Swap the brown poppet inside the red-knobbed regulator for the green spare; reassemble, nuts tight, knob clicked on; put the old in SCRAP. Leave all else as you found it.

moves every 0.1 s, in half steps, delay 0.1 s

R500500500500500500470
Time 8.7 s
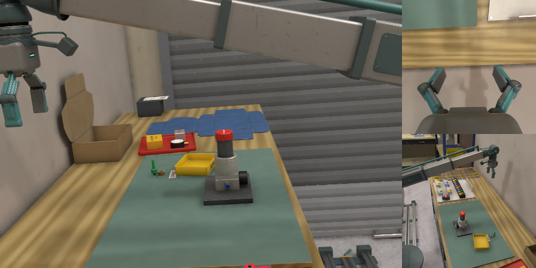C515 R421540438500600500495500400096e445490437

R509500506500510500500
R519500516500526500500
R542500535500540500500
R566500556500550500500
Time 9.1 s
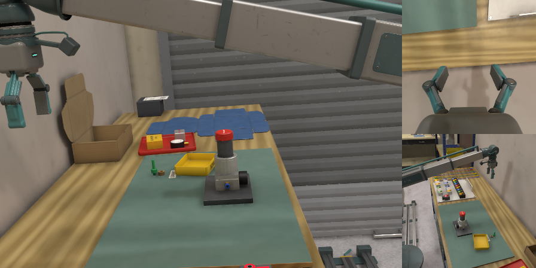C515 R423540439500600500488500401082e446490438

R587502574500552500500
R600502584500554500500
R609502591500554500500
R612504591500554500500
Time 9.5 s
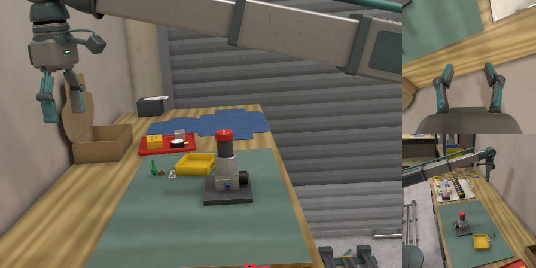C515 R436541451500600500460500408066e458490447

R613504593500552500500
R612506591500552500500
R610508592500552500500
R610508592502554499500
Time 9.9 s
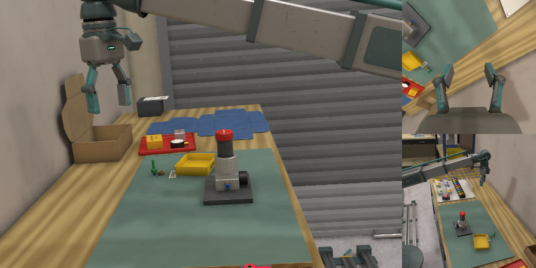C515 R454541465499600500436499423066e475491459

R611510594502554499500
R612512591502554499500
R612514591500552500500
R612516591499552498500
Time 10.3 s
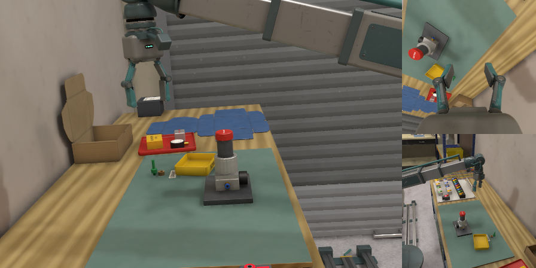C515 R473543482500600500414500449066e496494475

R610518592499552498500
R610520592500554500500
R608522589502554499500
R603524585502554499500
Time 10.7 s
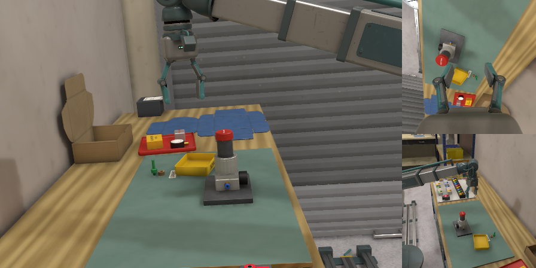C515 R491546497499600500403499476066e513497487

R588524573502552499500
R567522557500552500500
R543516537500542500500
R524508520
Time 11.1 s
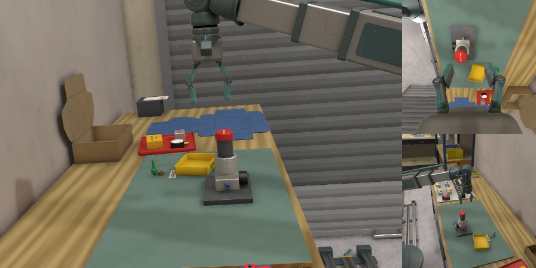C515 R502550506499600500400499501066e522500494

R510504508502512499500
hold
hold
hold
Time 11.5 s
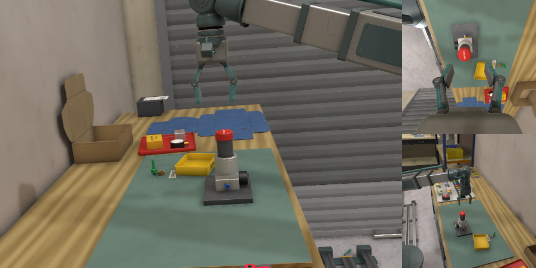C515 R504550508500600500400500509066e525501496

R505512501500516500500
R513528502500532500500
R521554504500546500500
R523574503500552500500
R518574503500554500500
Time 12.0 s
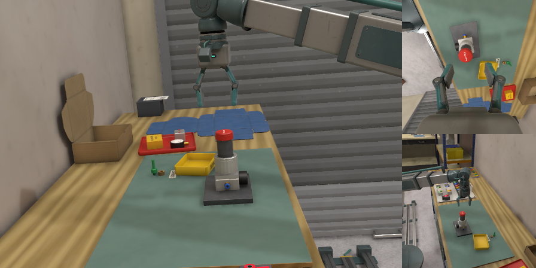C515 R506555508500600500403500526066e528506496

R510562501500550500500
R504538500500536500500
R502520499
R500508500500508500500
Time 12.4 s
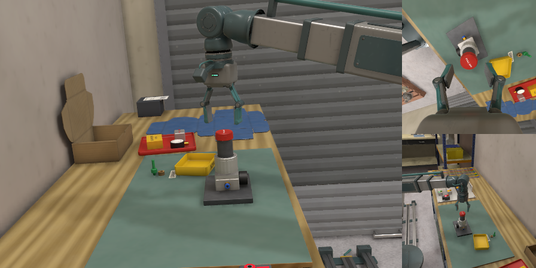C515 R508564509500600500412500548066e529513496

R500502500
hold
hold
R501514502
R501530502
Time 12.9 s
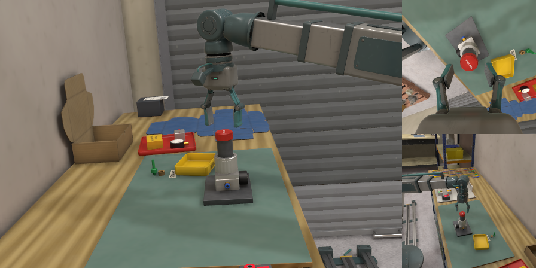C515 R508565508500600500414500551066e529514496

R501540502
R501538502
R500526500
hold
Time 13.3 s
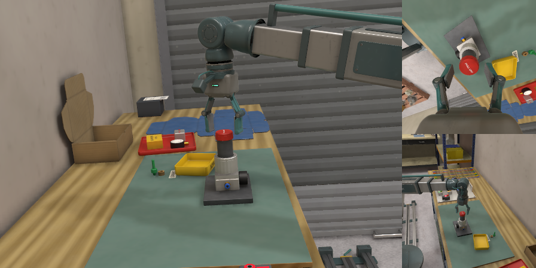C515 R508570509500600500414500551066e529518496

hold
R500502500500500500467
hold
hold
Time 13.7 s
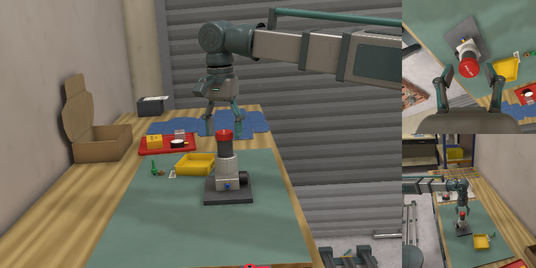C515 R508572509500600500414500551066e529519496

hold
hold
hold
hold
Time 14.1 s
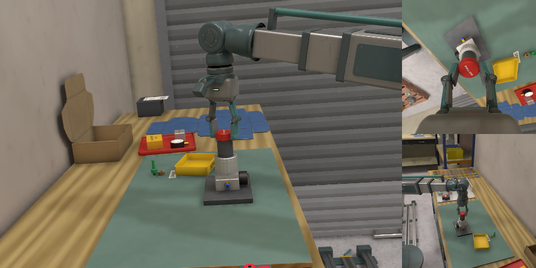C515 R508572509500600500414500551044e529519496

hold
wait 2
R500496500
R500490500
R500484500
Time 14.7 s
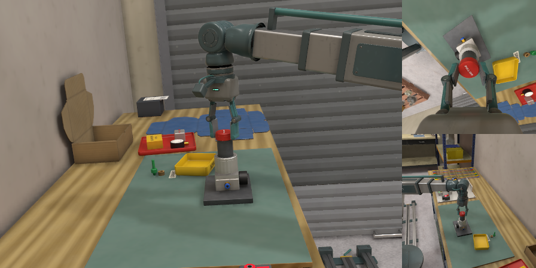C515 R508572509500600500414500551043e529519496

R500476500
R500476500
R500476500
R500482500
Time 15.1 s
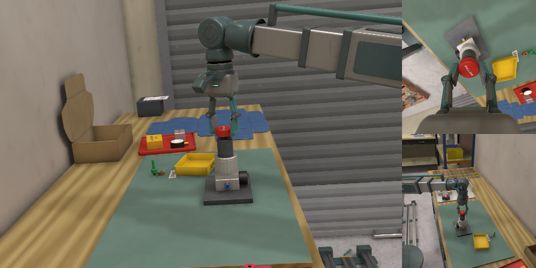C515 R508569509500600500414500551043e529516496

hold
hold
hold
R489486502
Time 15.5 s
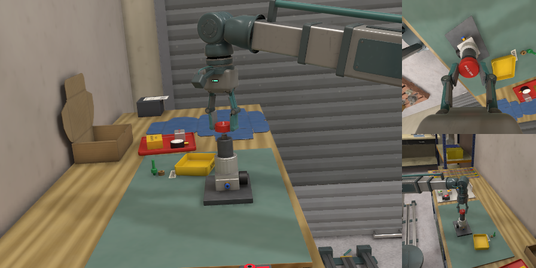C515 R508567509500600500414500551043e529515496

R475472501
R445464503
R418466503
R398484506
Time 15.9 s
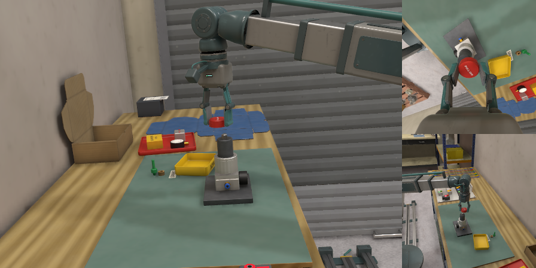C515 R502562509500600500414500551043e523511497

R388506505
R388538505
R395562505
R409588504
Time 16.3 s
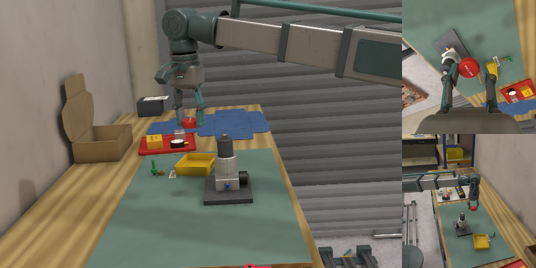C515 R484566510501600500414500551043e506513498

R425604503
R441620503
R454632502
R468636501
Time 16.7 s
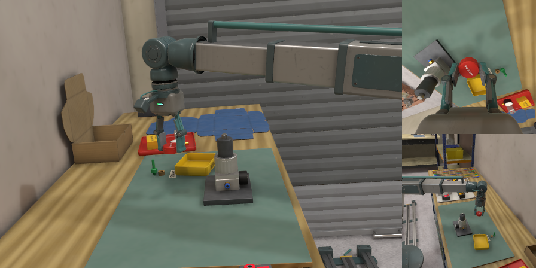C515 R474581511501600500414500551043e497524499

R479634501
R488612500
R496584500
R500550500
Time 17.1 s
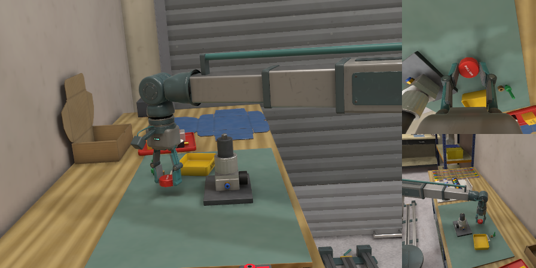C515 R471601511500600500414500551043e493542500

hold
R500508500
hold
hold
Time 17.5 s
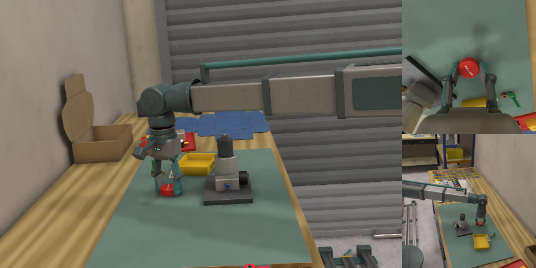C515 R471606511500600500414500551043e493548500

R500500500
R500504500
R500510500
R500514500
R500516500
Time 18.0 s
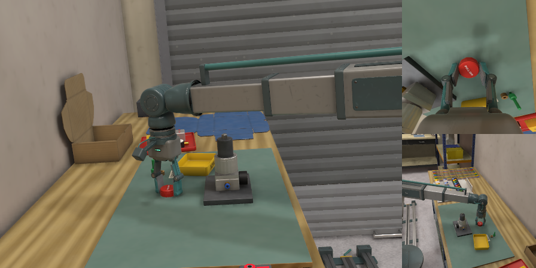C515 R471607511500600500414500551043e493548500

R500500500
hold
hold
hold
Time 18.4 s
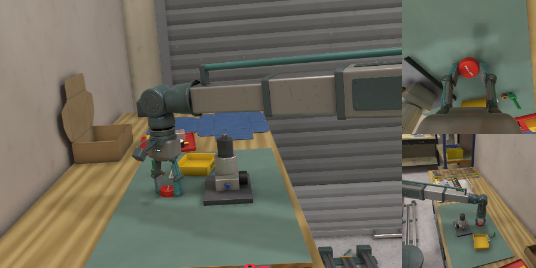C515 R471607511500600500414500551043e493548500

hold
hold
R500500500500500500514
hold
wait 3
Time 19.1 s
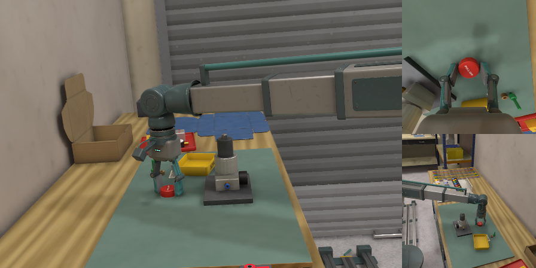C515 R471607511500600500414500551055e493548500

hold
R500496500
R500482500
R500462500500502500517
R502432499500512500500
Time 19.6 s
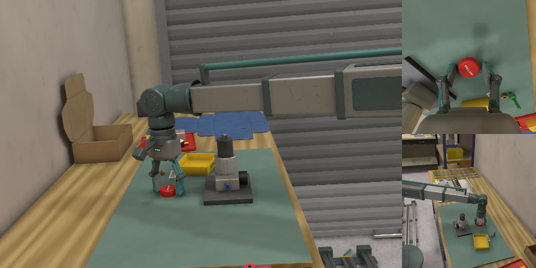C515 R471605511500600500414500551057e493546500

R504404500500522500500
R509380499500538500500
R514368501500550500500
R522364498500558500500
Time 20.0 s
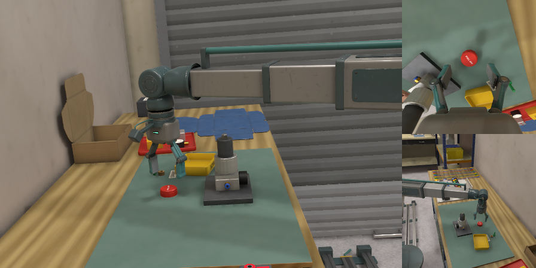C515 R471593511500600500419500559074e494536499

R531364497500560500500
R543368497500562500500
R556374496500562500500
R568390496500562500500
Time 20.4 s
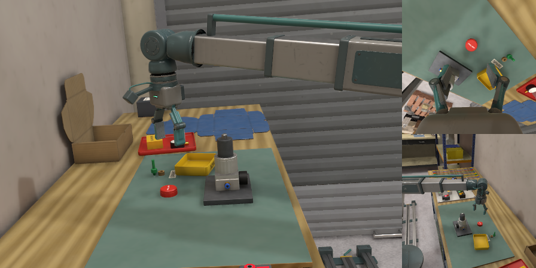C515 R475571510500600500442500581074e498518499

R580410496500562500500
R593436495500562500500
R602464494499562498500
R604498493499562498500
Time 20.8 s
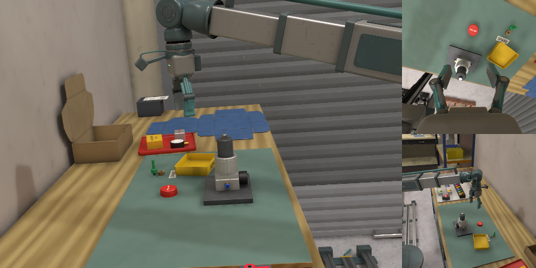C515 R489555510500600500477499597074e513503498

R597528495499562498500
R582558497500562500500
R563576497500560500500
R540574497500552500500
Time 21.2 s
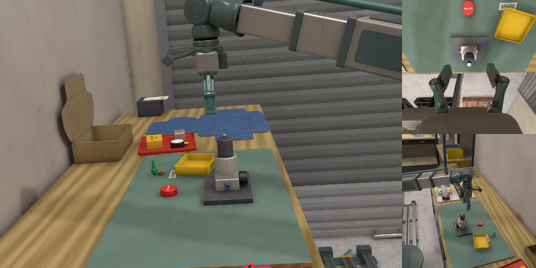C515 R504559509500600500511500599074e526509496

R522562498500540500500
R509538499500526500500
hold
hold
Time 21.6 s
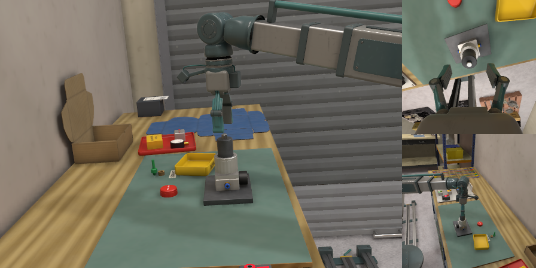C515 R508568509500600500531500595074e529516496

R500502500
hold
hold
R500510500
R500524500
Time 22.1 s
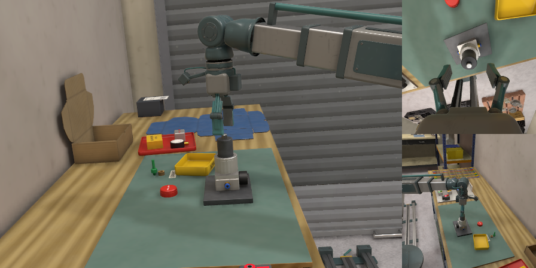C515 R508569509500600500533500594074e529517496

R502548499
R500572500
R500586500
R500588500
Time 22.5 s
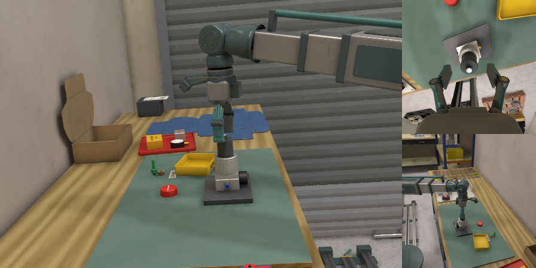C515 R508575509500600500533500594074e529521496

R500576500
R502558499
R500536500
hold
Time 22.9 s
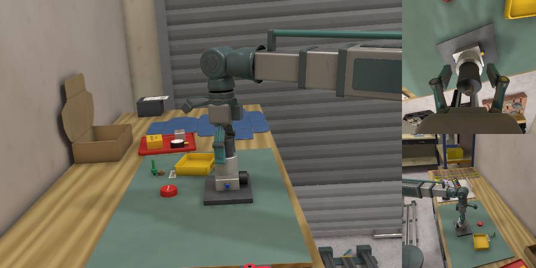C515 R508588509500600500533500594074e530533496

hold
R500502500500500500471
hold
hold
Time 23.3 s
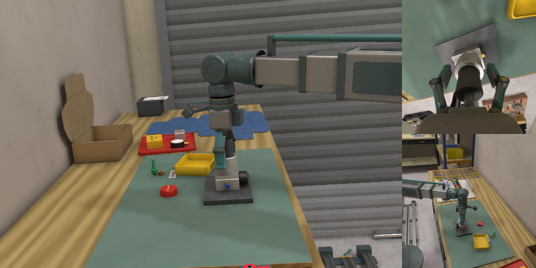C515 R508590509500600500533500594074e530534496

hold
hold
hold
hold
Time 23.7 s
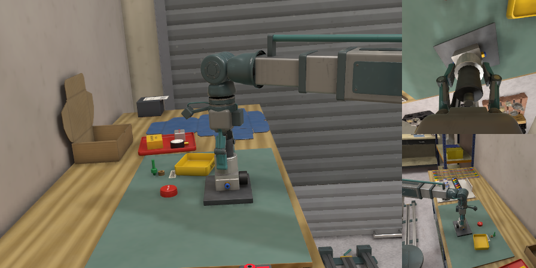C515 R508590509500600500533500594056e529534496

hold
R500502500500488500500
R500504500500472500500
R500504500500432500500
R500504500500392500500
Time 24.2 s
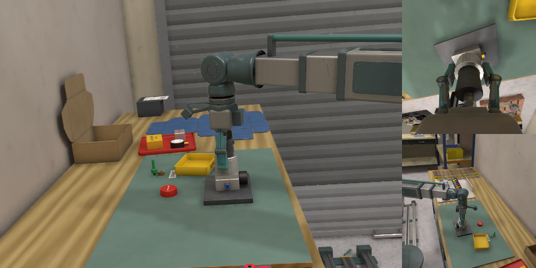C515 R508590509500600500522500598056e529534496

R500504500500362500500
R500504500500350500500
R500504500500346500500
R500504500500346500500
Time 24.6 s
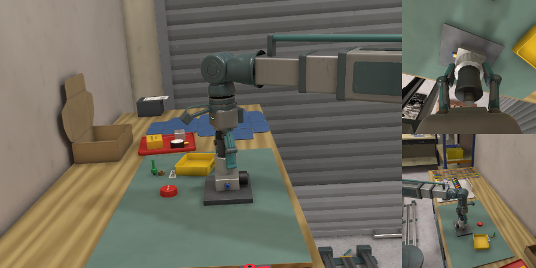C515 R508590509500600500449500586056e529534496

R500502500500346500500
R500502500500346500500
R502502499500344500500
R502502499500344500500
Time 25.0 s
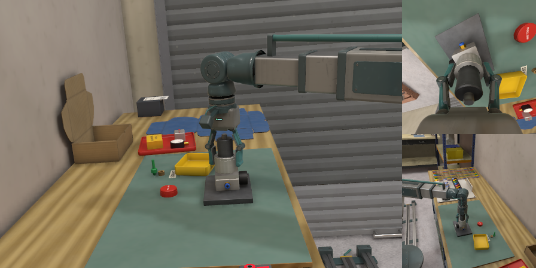C515 R508590509500600500402500520056e529534496

R502502499500344500500
R502502499500346500500
R502502499500346500500
R502502499500346500500
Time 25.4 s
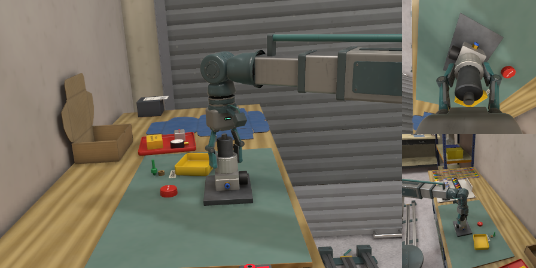C515 R508590509500600500414500449056e529534496

R502502499500344500500
R502502499500344500500
R502502499500344500500
R502502499500346500500
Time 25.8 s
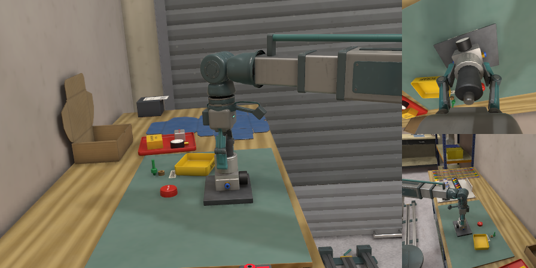C515 R508590509500600500480500402056e529534496

R502502499500346500500
R502502499500346500500
R502500499500346500500
R503500501500344500500
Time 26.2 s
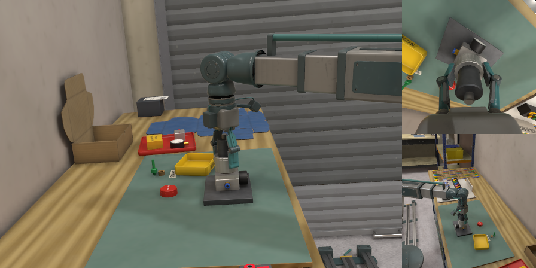C515 R508590509500600500559500419056e529534495

R503500501500344500500
R503500501500346500500
R500500500500346500500
R500500500500348500500
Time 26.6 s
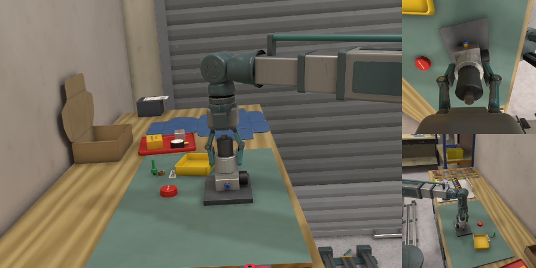C515 R508589509500600500600500501056e529534495

R500500500500358500500
R500500500500374500510
R500500500500412500509
R500500500500450500500
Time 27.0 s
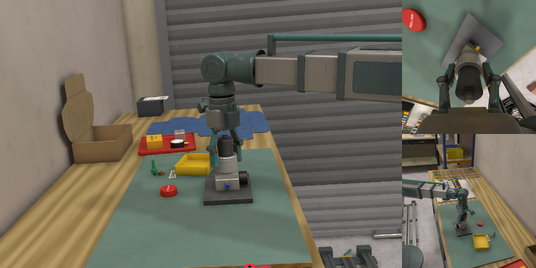C515 R508589509500600500579500561056e529534495

R500500500500486500500
R500500500500514500500
R500500500500556500500
R500500500500600500500
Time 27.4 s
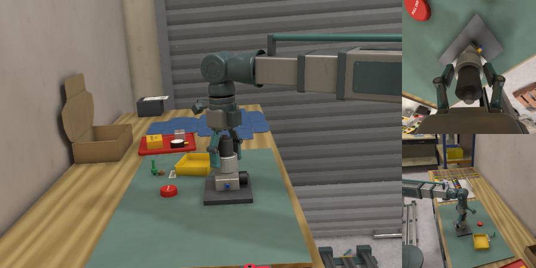C515 R508589509500600500573500568065e529534495

R500500500500632500500
R500500500500646500500
R500500500500650500500
R500500500500652500500
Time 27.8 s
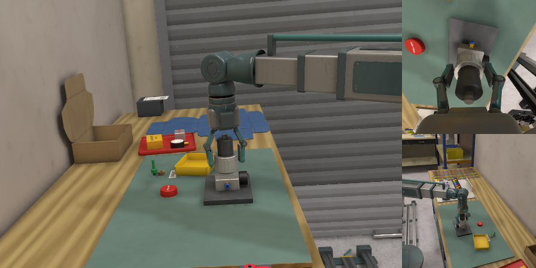C515 R508589509500600500600500507065e530534495

R500500500500654500500
R500500500500654500500
R500500500500654500500
R500500500500652500500
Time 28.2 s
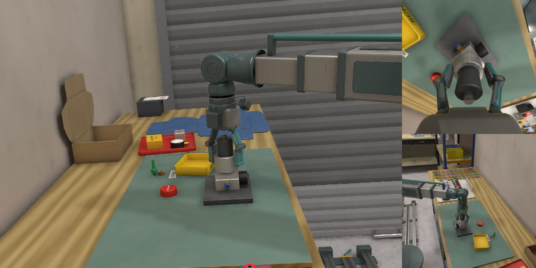C515 R508589509500600500564500423065e530534495

R500500500500652500500
R500500500500652500500
R500500500500654500500
R500500500500654500500
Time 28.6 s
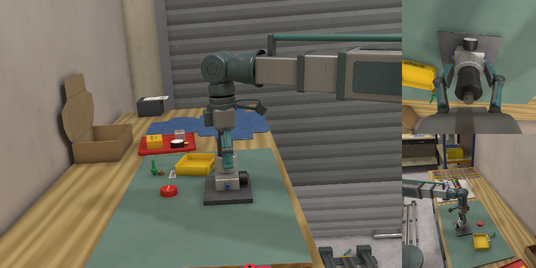C515 R508589509500600500487500401065e530534495

R500500500500654500500
R500500500500654500500
R500500500500654500500
R500500500500652500500
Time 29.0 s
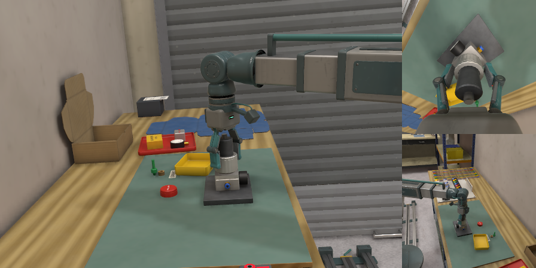C515 R508589509500600500417500444065e529534495

R500500500500652500500
R500500500500652500500
R500500500500654500500
R500500500500654500500
